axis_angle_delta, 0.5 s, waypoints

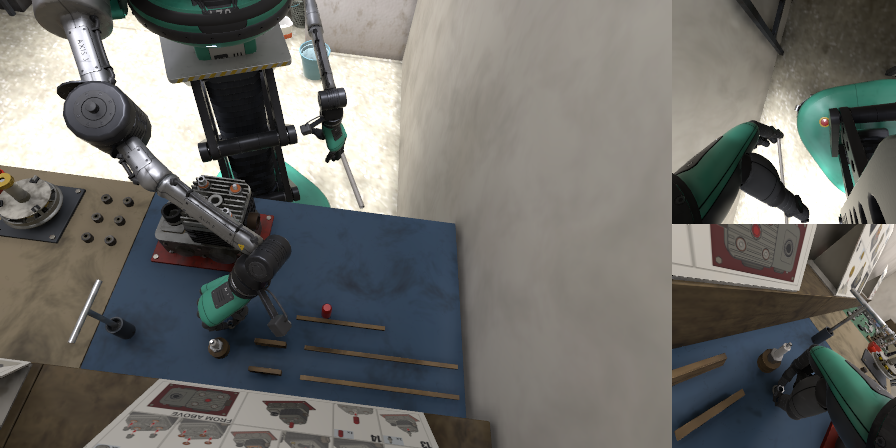R 595 -129 797, 0 0 -100, 9 -100 0, 1, tips 15 36 124, 16 58 125, 7 44 70, -10 40 62, -21 39 56. L 73 212 636, -60 -27 -76, -63 -43 65, 96, tips 15 12 123, 21 -106 124, 4 -106 125, -13 -107 122, -28 -104 102. Base. Camera 811 -29 1522, -44 20 -87, 31 95 6

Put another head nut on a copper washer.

right position: -0.3 0.0 5.0; rotation: 0.00 0.00 1.00 9.1; gripper: 0.0; thumb: 0.1 0.7 -0.2; index: 0.1 -0.7 -0.2; middle: 0.0 0.0 -0.4; ring: 0.0 0.1 -0.2; little: 0.0 0.1 -0.2
base: 0.0 0.0 0.0
